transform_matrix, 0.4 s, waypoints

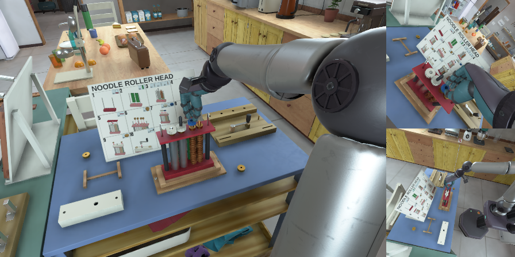R 591 -60 247, 2 1 -100, 94 34 2, 9, tips 15 33 124, 21 57 126, 4 57 125, -13 58 122, -27 59 110. Base. Camera 42 121 645, 75 -25 -61, -34 -94 -3
matrix: -0.343 0.939 0.021 0.591 0.939 0.343 0.007 -0.060 0.000 0.022 -1.000 0.247; gripper: 0.009; thumb: 0.015 0.033 0.124; index: 0.021 0.057 0.126; middle: 0.004 0.057 0.125; ring: -0.013 0.058 0.122; little: -0.027 0.059 0.110
base: 0.000 0.000 0.000

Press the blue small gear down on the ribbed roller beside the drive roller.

matrix: -0.343 0.939 0.016 0.591 0.939 0.344 0.002 -0.060 -0.003 0.015 -1.000 0.243; gripper: 0.003; thumb: 0.015 0.038 0.123; index: 0.021 0.054 0.125; middle: 0.004 0.055 0.125; ring: -0.013 0.057 0.122
base: 0.000 -0.001 0.000
